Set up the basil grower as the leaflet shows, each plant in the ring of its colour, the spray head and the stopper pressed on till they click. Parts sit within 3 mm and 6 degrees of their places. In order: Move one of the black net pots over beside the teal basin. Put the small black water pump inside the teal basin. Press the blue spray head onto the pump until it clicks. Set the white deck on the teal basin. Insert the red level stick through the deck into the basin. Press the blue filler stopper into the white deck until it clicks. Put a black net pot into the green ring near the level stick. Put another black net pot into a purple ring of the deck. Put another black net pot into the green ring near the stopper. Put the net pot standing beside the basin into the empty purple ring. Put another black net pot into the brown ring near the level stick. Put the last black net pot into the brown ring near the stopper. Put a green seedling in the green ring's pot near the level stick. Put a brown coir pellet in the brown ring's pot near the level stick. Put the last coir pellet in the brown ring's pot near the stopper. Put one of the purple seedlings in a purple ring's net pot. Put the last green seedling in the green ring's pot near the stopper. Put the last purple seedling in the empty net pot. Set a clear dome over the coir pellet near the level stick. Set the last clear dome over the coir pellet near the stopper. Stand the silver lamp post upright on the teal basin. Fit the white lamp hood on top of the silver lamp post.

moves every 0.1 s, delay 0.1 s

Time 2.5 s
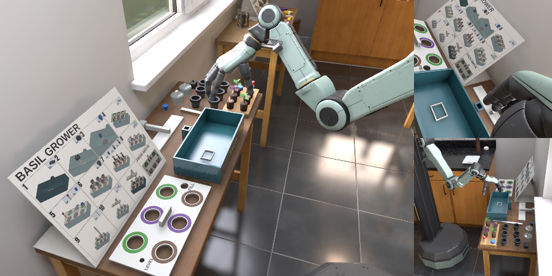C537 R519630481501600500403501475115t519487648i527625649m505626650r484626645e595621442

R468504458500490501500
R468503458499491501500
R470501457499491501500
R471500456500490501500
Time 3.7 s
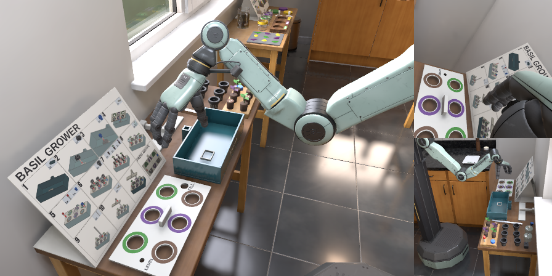C537 R485626423501600500423501436115t519487648i527625649m505626650r484626645e572616420

R497496489500499501500
R499498496
hold
hold
hold
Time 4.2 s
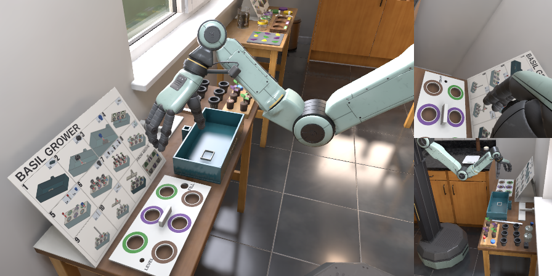C537 R483624419500600500424500435115t519487648i527625649m505626650r484626645e570615417

B500500498
B500500493
B500500486
B500500479
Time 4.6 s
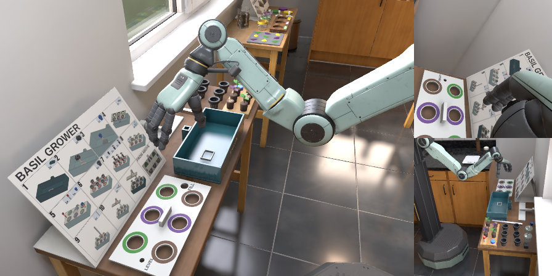C537 R484624421500600500423500436115t519487648i527625649m505626650r484626645e570615418

R501500501 B500500472
B500500466
R500500501 B500500461
R500500501 B500500455
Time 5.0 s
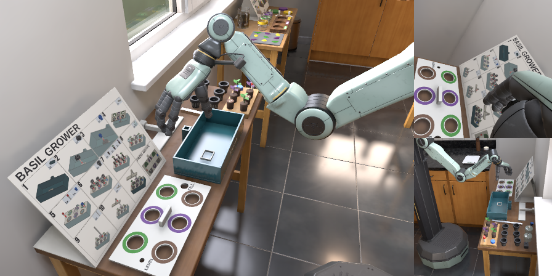C537 R488624437500600500417500444115t519487648i527625649m505626650r484626645e573615425

B500500450
B500500446
B500500443
B500500439
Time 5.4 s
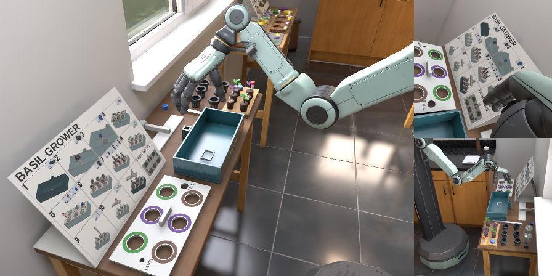C537 R499624463500600500409500458115t519487648i527625649m505626650r484626645e581615437

R501500501 B500500437
B500500435
B500500434
B500500434
